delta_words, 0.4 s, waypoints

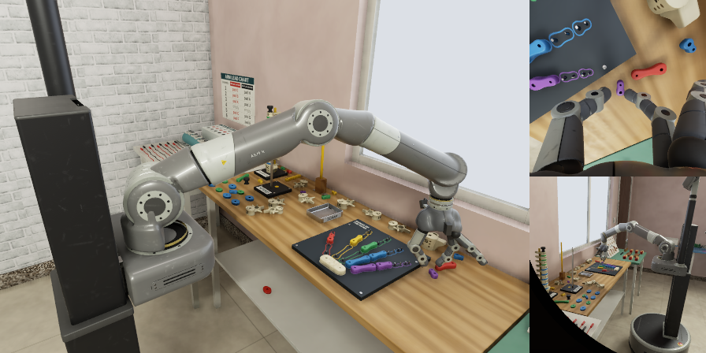R 491 591 828, 6 100 -1, 100 -6 -3, 22, tips 0 -24 176, 30 122 159, 0 21 178, -30 124 157. Base. Camera 644, 0 37 93, 100 0 0

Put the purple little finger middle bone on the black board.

R right 7 down 11 near 3 ccw 4 close 1t500500500i500503497m500500500r500500501 B500500500
